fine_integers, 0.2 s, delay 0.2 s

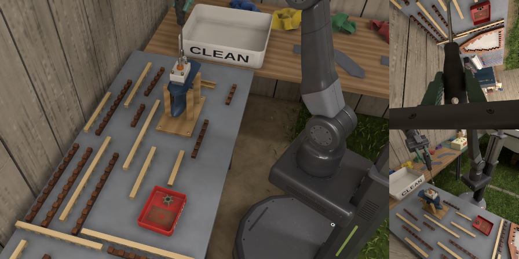R 602 80 522, -7 74 -67, -100 -8 2, 32. Base. Camera -104 866 1115, 43 -52 -74, -77 -64 0
60207,8024,52176,-18038,16710,8228,3156,0,0,0

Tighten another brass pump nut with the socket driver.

58145,7688,48414,-18221,15864,7322,49,0,-2,1
